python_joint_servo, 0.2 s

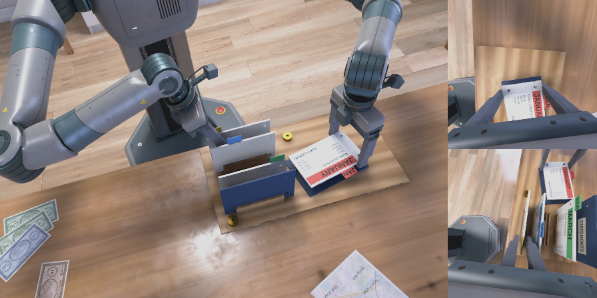R joints 78 27 -77 122 80 -83 13, 494 9 97, 6 33 -94, 98 -18 0, 21. L joints 74 44 -72 94 -102 98 139, 646 295 47, 0 1 -100, 100 3 0, 104. Torso joints 587. Base. Camera 1074 -149 868, -57 16 -81, 41 90 -11
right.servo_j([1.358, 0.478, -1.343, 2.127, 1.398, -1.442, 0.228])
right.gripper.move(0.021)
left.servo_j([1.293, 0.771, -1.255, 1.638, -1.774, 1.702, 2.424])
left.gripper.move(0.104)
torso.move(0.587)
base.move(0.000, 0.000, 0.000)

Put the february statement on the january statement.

right.servo_j([1.354, 0.480, -1.344, 2.126, 1.394, -1.440, 0.225])
right.gripper.move(0.006)
left.servo_j([1.285, 0.771, -1.257, 1.636, -1.780, 1.694, 2.421])
left.gripper.move(0.094)
